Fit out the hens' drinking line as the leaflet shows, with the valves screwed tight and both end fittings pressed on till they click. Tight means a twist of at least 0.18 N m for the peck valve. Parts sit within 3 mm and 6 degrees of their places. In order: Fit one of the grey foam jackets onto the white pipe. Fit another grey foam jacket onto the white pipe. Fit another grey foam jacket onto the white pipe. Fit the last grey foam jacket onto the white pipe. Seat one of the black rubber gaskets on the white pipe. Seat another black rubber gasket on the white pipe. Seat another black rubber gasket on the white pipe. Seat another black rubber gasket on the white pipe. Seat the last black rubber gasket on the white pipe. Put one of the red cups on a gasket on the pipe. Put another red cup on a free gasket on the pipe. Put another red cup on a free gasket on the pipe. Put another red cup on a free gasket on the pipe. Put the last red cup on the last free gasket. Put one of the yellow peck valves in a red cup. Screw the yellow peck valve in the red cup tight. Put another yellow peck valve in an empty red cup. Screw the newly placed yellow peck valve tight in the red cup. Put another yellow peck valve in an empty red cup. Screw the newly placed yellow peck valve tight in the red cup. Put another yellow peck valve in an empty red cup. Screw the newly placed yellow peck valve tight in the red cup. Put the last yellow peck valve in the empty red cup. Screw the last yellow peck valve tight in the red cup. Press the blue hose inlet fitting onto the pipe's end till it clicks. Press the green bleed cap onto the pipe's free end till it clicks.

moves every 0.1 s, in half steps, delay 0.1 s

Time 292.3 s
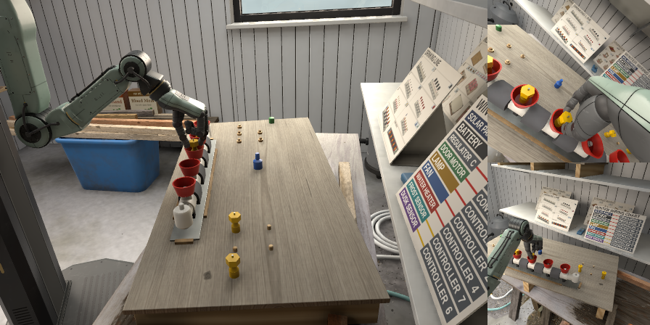C526 R462602503500600500600500502010t514535649i524573650m508554584r486550574e354583499

Rt505500500i498501500
Rt503497500i499503500
Rt502497500i500504500
Rt497498500i503503500
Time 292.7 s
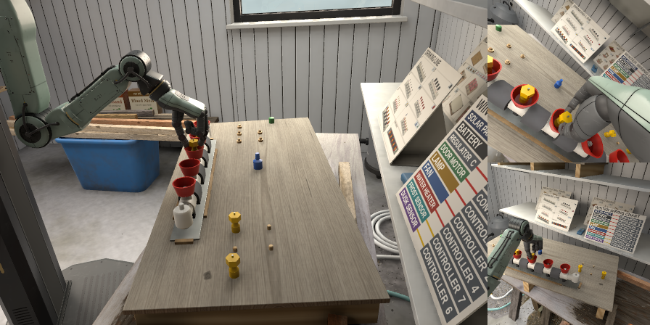C526 R462602503500600500600500502014t520532649i521576651m508554584r486550574e354583499

Rt490501500i510500500
Rt485505500i514495500
Rt486508499i513492499
Rt493509499i506492499
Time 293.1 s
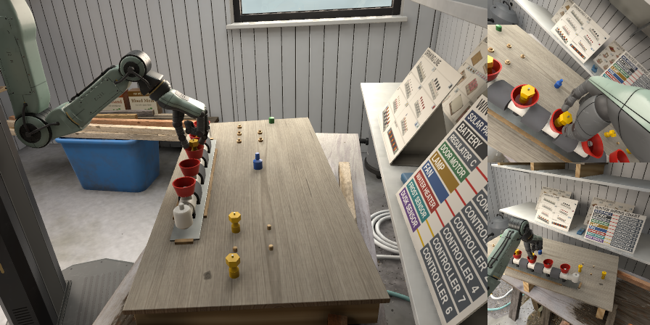C526 R462602503500600500600500502011t507534649i534574651m508554584r486550574e354583499

Rt501509500i499492499
Rt507509499i495491498
Rt507508499i494492498
Rt508505500i496494499
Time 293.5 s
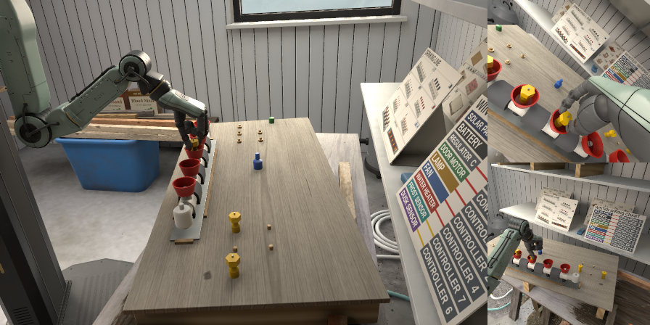C526 R462602503500600500600500502000t505542649i536567650m508554584r486550574e354583499

Rt508504500i495495498
Rt510504499
Rt510504498i494495497
Rt511505498i493495497
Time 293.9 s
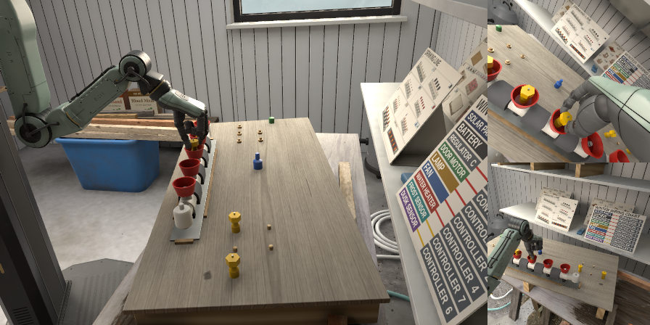C526 R462602503500600500600500502004t508539649i533569651m508554584r486550574e354583499

Rt512506498i493495497
Rt511508498i494494497
Rt510509498i496493498
hold
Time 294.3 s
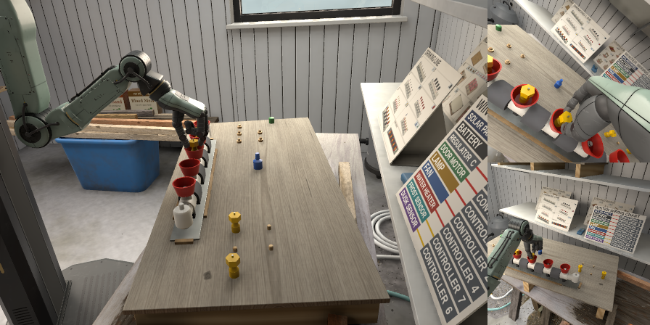C526 R462602503500600500600500502010t516534649i523573650m508554584r486550574e354583499

Rt503499500i498502500
Rt502496500i499505500
Rt500497500i501504500
Rt494499500i507501500
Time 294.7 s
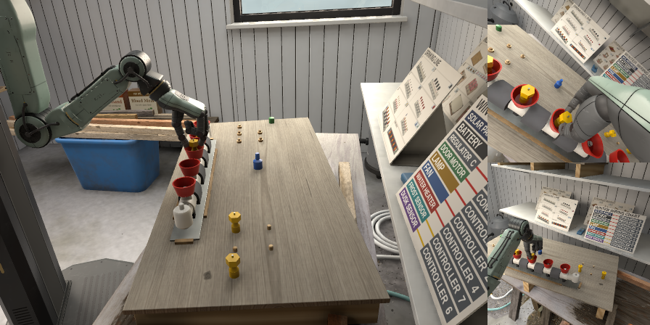C526 R462602503500600500600500502015t519531649i521577650m508554584r486550574e354583499

Rt487504500i513497500
Rt485508500i514493500
Rt490509499i509492499
Rt498508499i502492499
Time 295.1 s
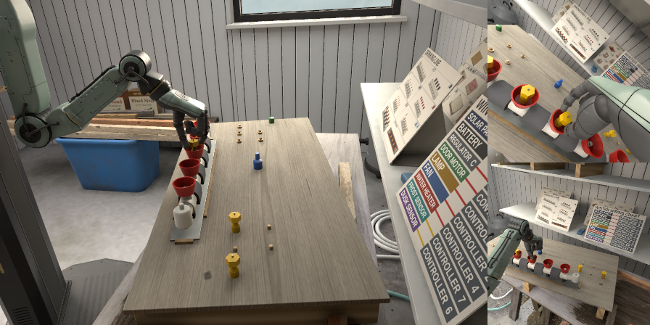C526 R462602503500600500600500502008t504536649i536573651m508554584r486550574e354583499

Rt505509499i496491498
Rt507509499i494491498
Rt508505500i496494499
Rt508504500i496495498
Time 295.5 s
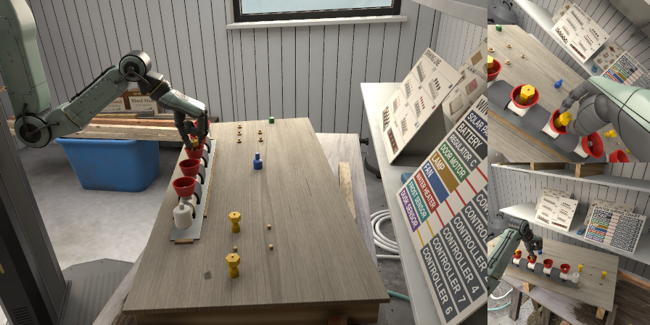C526 R462602503500600500600500502000t505542648i535567650m508554584r486550574e354583499

Rt509504500i495495498
Rt510504499i494495497
Rt511505498i494495497
Rt512506498i494494497
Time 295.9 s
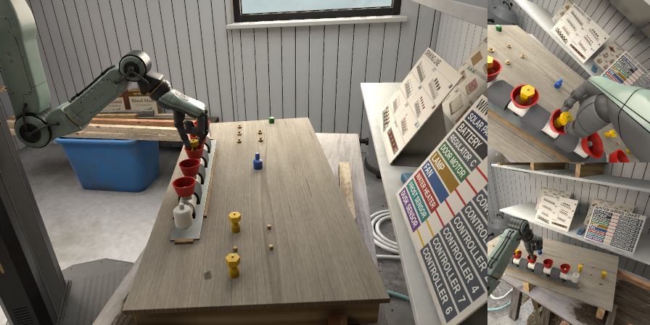C526 R462602503500600500600500502005t509538649i531570650m508554584r486550574e354583499

Rt511507498i494494498
Rt511508498i495493498
Ri496492498
Rt504500500i497501500
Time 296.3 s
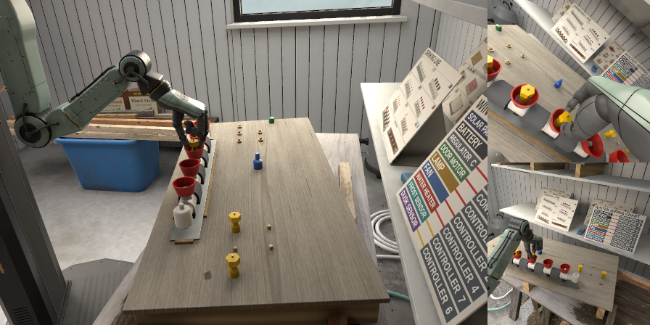C526 R462602503500600500600500502010t517534649i523573651m508554584r486550574e354583499

Rt503497500i499504500
Rt501497499i500504499
Rt496498499i505503499
Rt489502500i511499500
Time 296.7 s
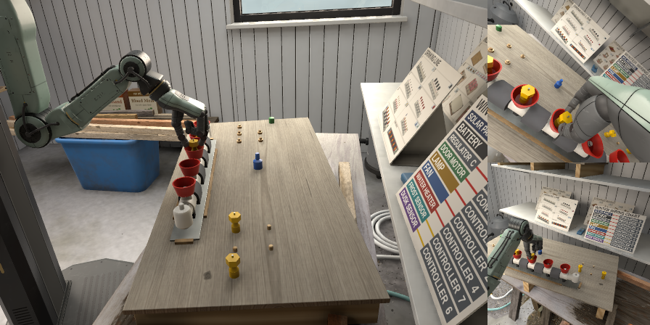C526 R462602503500600500600500502015t519531649i521577650m508554584r486550574e354583499

Rt485506500i514495500
Rt487508500i512492500
Rt495508500i505492500
Rt503509500i498491499
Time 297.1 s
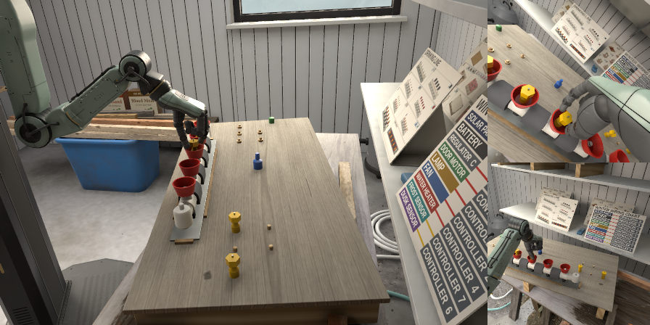C526 R462602503500600500600500502007t503537649i538571650m508554584r486550574e354583499

Rt507510499i494490498
Rt508506500i495493498
Rt508505500i496494498
Rt509504500i496495498
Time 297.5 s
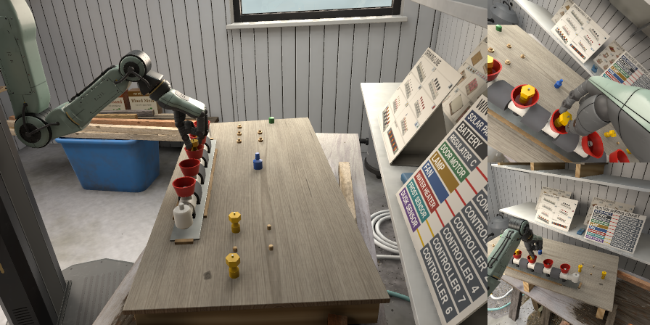C526 R462602503500600500600500502000t505541649i535567650m508554584r486550574e354583499

Rt509504499i494495498
Rt510504498i493495497
Rt511505498i493495497
Rt511507498i494494497
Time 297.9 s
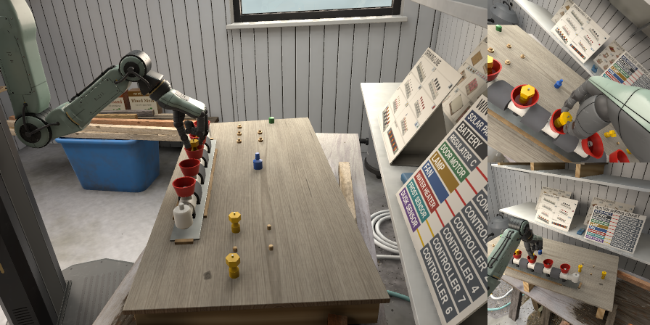C526 R462602503500600500600500502007t510537649i529571651m508554584r486550574e354583499

Rt511508498i495493498
Rt510509498i496492498
Rt505500500i497501500
Rt503498499i499503499
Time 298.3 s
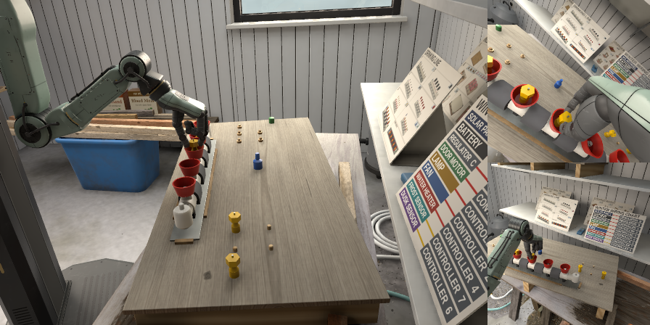C526 R462602503500600500600500502011t518534649i522574651m508554584r486550574e354583499

Rt502497499i500505499
Rt498498500i502503500
R500500500t491500500i508500500
Rt486504500i513496500
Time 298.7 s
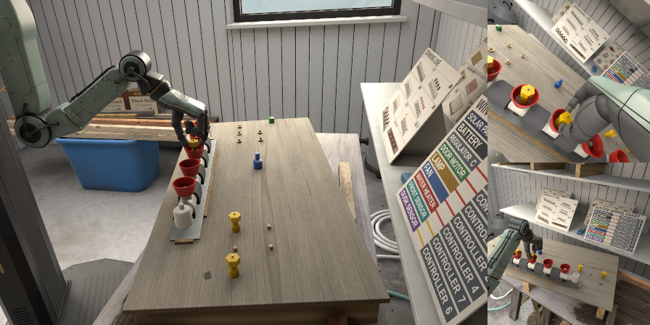C526 R462602503500600500600500502016t518530649i523578650m508554584r486550574e354583499

Rt486508500i514492500
Rt492509500i508492500
Rt500509500i501492499
Rt506509499i495491498
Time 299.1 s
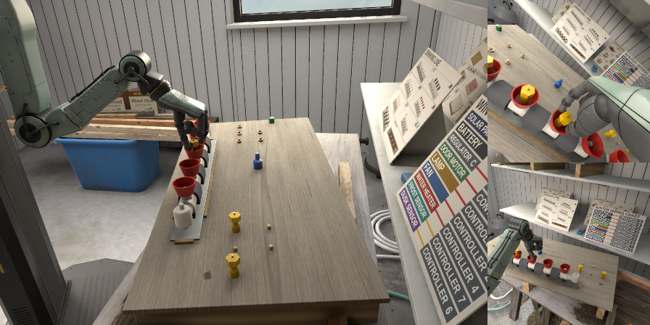C526 R462602503500600500600500502004t503539649i538569650m508554584r486550574e354583499

Rt507509499i494491498
Rt508505500i496494499
Rt508504500i495495498
Rt509504499
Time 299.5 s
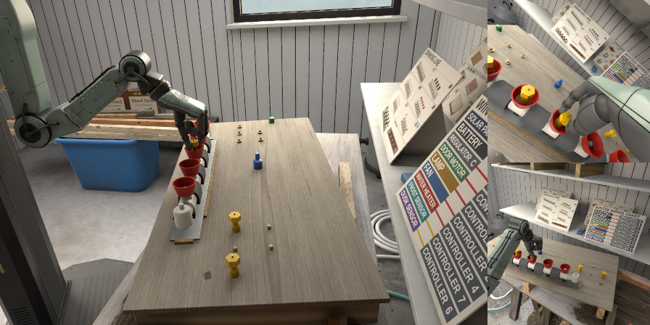C526 R462602503500600500600500502001t506541649i535567651m508554584r486550574e354583499

Rt510504498i494495497
Rt511505498i494495497
Rt511506498i493495497
Rt511507498i494494497
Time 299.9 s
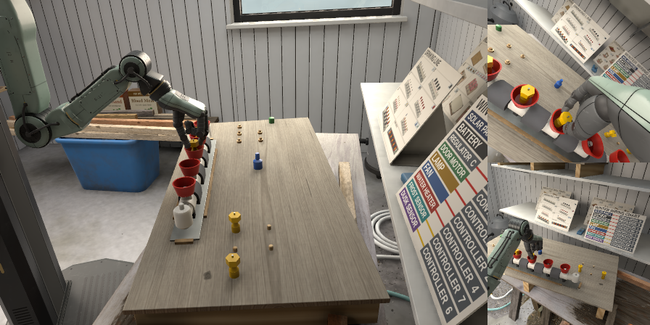C526 R462602503500600500600500502007t511536649i529571650m508554584r486550574e354583499

Rt510508498i495493498
hold
Rt504499500i498502500
Rt502496500i499504500
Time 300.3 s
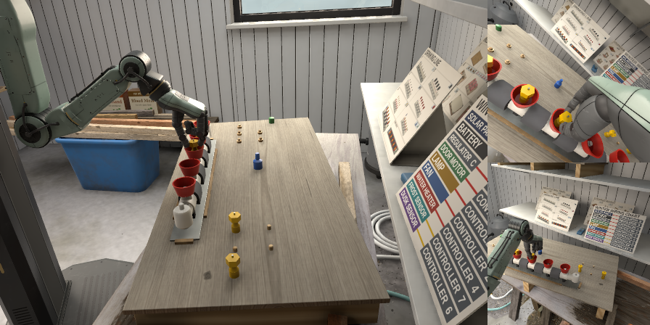C526 R462602503500600500600500502011t518534649i522574651m508554584r486550574e354583499

Rt501497500i501504500
Rt495499500i506502500
Rt488503500i512498500
Rt484507500i514494500
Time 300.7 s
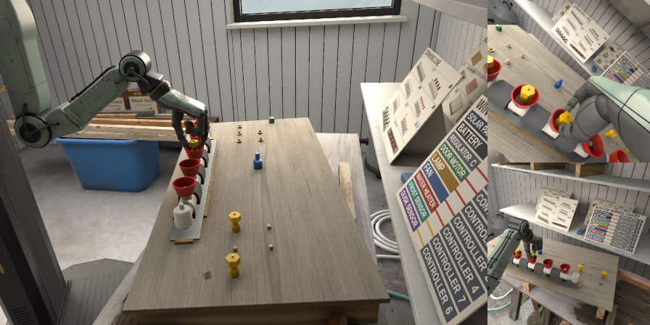C526 R462602503500600500600500502016t516531649i526577651m508554584r486550574e354583499

Rt488509499i510492499
Rt496508499i503492499
Rt504509499i497491498
Rt508509499i495491498
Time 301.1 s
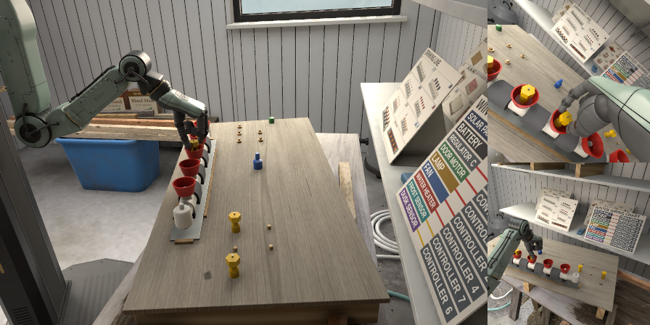C526 R462602503500600500600500502002t503540648i537568650m508554584r486550574e354583499

Rt508505500i495494499
Rt508504500
Rt508504500i495495498
R500502500t509504499i494495497
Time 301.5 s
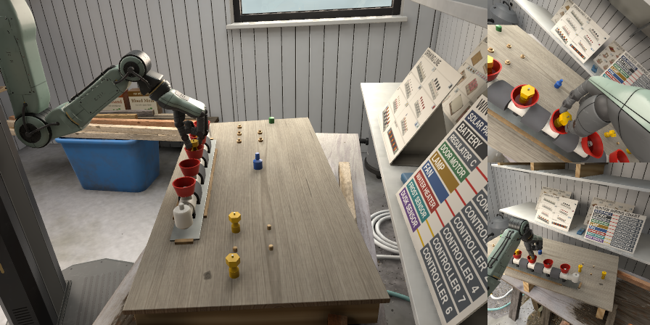C526 R462602503500600500600500502002t506540649i534568651m508554584r486550574e354583499

Rt511505499i494495497
Rt512505498i494495497
Rt512507498i494494497
Rt511508498i495493498
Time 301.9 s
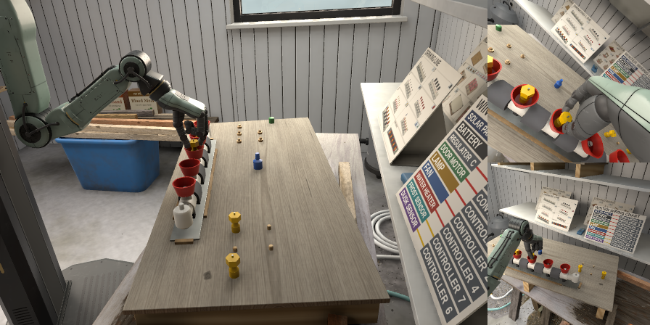C526 R462602503500600500600500502008t512536649i527572650m508554584r486550574e354583499

Rt509509498i496492498
Rt505500500i497501500
Rt503497500i498503500
Rt502496499i500504499
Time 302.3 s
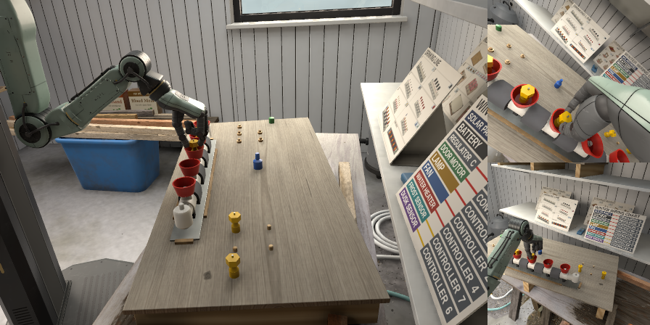C526 R462602503500600500600500502012t519533649i521575651m508554584r486550574e354583499

Rt497498499i503503499
Rt490501500i510500500
Rt485506500i514495500
Rt486508500i513492500
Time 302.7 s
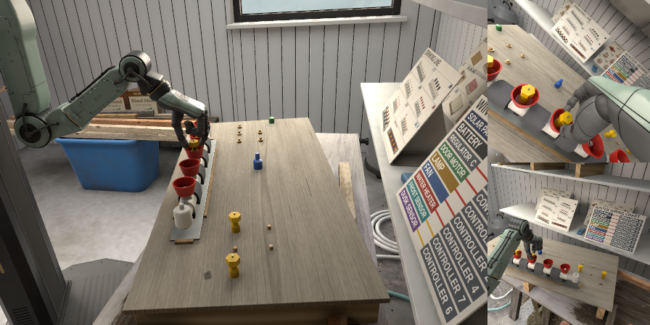C526 R462602503500600500600500502015t512531649i529577650m508554584r486550574e354583499

Rt493508500i506492500
Rt501509499i499492499
Rt507510499i495491498
Rt508508499i495492498
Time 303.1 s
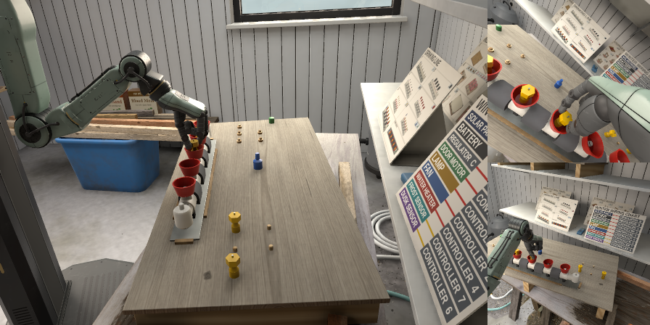C526 R462602503500600500600500502000t504541648i537567650m508554584r486550574e354583499

Rt508505500i496494498
Rt508504500i495495498
Rt509504500i494495498
Rt511504499i494495498
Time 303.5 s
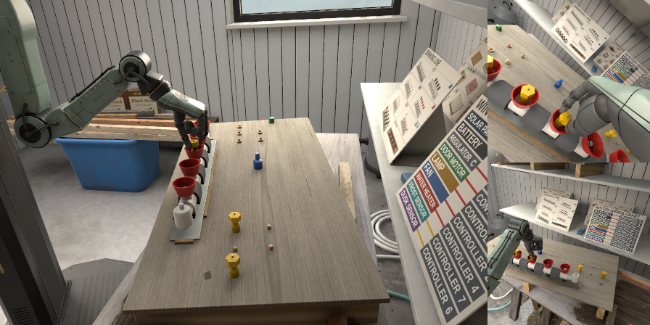C526 R462602503500600500600500502002t506540649i534568650m508554584r486550574e354583499

Rt512505498i494495497
Rt512506498i494494497
Rt512507498i494493497
Rt511508498i495493498
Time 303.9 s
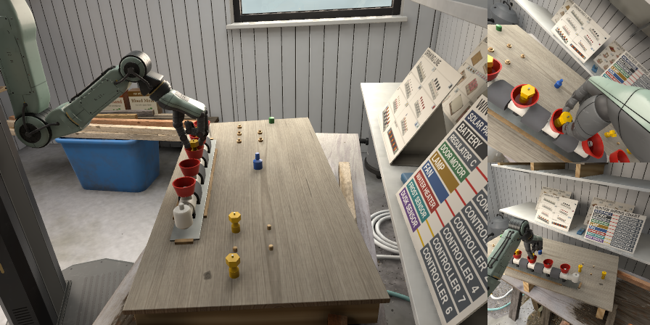C526 R462602503500600500600500502008t512536649i526572650m508554584r486550574e354583499

Rt510509498
Rt507498500i498503500
Rt506495500i499505500
Rt502496500i501505500
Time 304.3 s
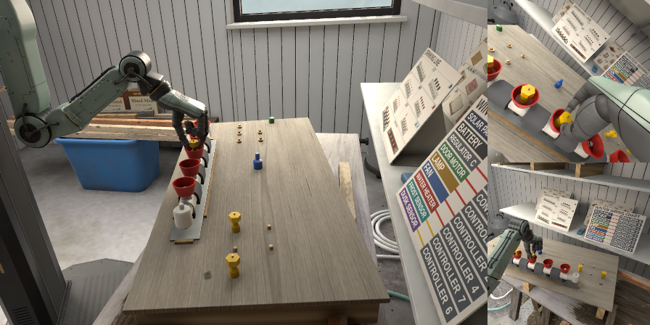C526 R462602503500600500600500502012t518533649i522575651m508554584r486550574e354583499

Rt494499500i507501500
Rt487504500i513497500
Rt485508500i514493500
Rt490509500i509492500
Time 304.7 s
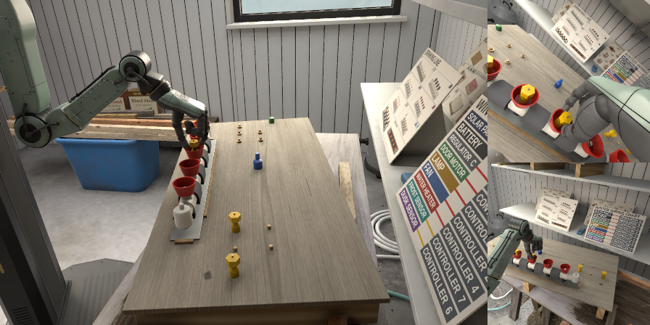C526 R462602503500600500600500502013t509533649i532576651m508554584r486550574e354583499

Rt498508500i502492499
Rt505509499i496491498
Rt508509499i494490497
Rt508506500i494493498
Rt509506500
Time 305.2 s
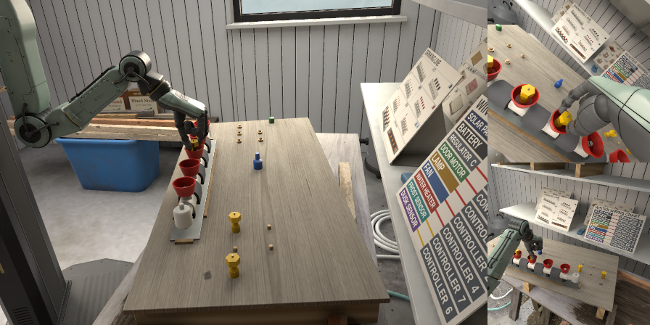C526 R462602503500600500600500502001t504541649i537568650m508554584r486550574e354583499

Rt510505499i494494497
Rt512505499i494494497
Rt513505499i493494497
Rt514505499i493494497
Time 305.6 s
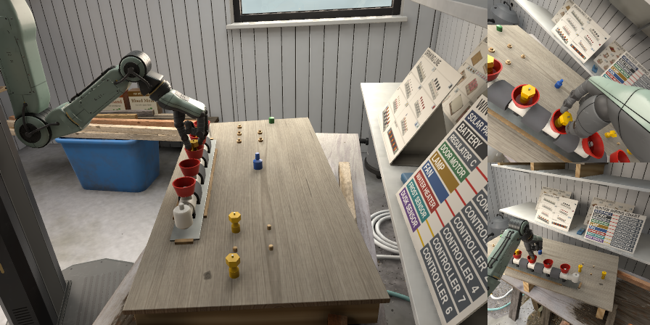C526 R462602503500600500600500502004t505539648i533570651m508554584r486550574e354583499

Rt515506498i493493497
Rt515507498i495492497
Rt514507499i497492498
Rt511506499i499494498
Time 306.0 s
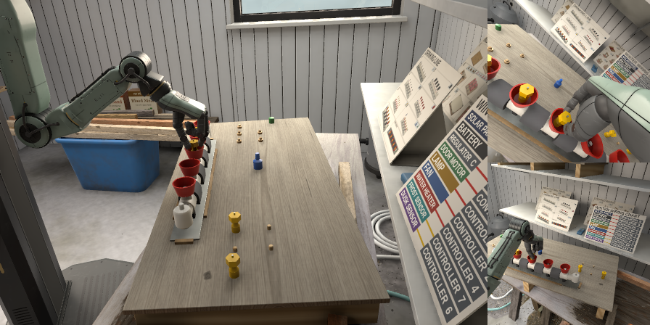C526 R462602502500600500600500502007t510537647i524572650m508554584r486550574e354583499

Rt510500500i499500499
Rt509494501i499505500
Rt509494501i499506500
hold
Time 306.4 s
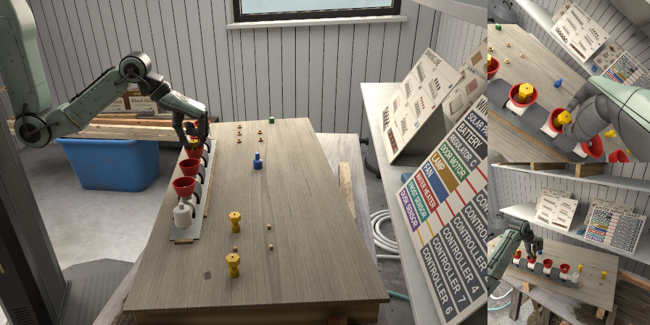C526 R462602502500600500600500502012t514533648i522574650m508554584r486550574e354583499

hold
hold
hold
Rt500501500m500500501r500500501
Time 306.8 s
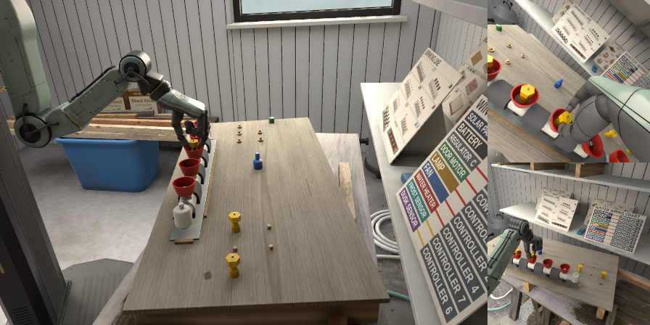C526 R462602503500600500600500502017t520531648i521578650m508554584r486550574e354583499

Ri499502500m500500503r500498505
hold
Rt500499500i499503500m500500502r500499504
R498500502500496500500m500500502
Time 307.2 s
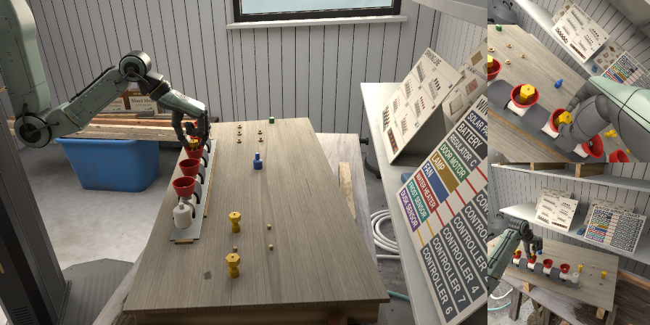C526 R462602503500600500600500502017t520531648i520580650m508554587r486548578e354583499

R497500505500492500500m500499502
R497500503500492500500
R498500500500492500500
R500500500
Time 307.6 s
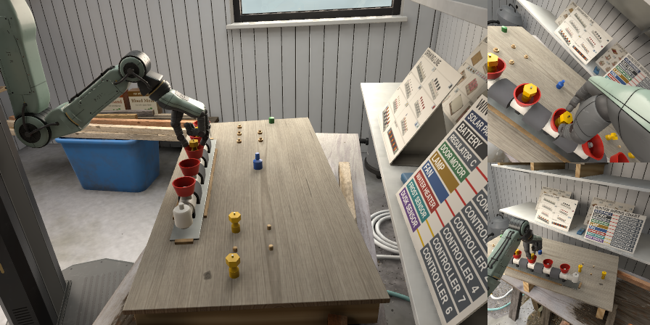C526 R461602503500600500600500506018t520530648i520582650m508553589r486549580e354583500

hold
hold
R500500500500498500500t500502500i500498500
R500500500500496500500t500504500i501495500
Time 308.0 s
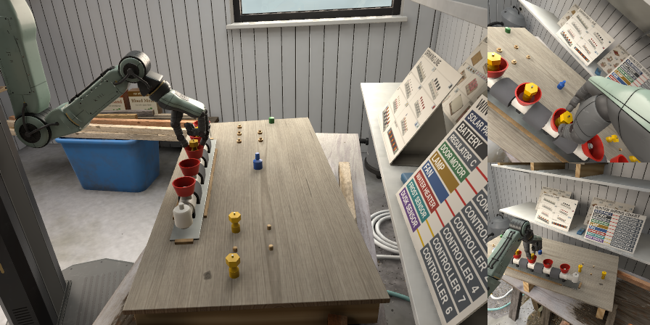C526 R461602503500600500600500509018t520530648i520582650m508553589r486549580e354583500

R500500500500498500500t500504500
R500500500500502500500t499504500i500495500
R500500500500504500500t500503500i500496500
R500500500500504500500t500499500i500495500
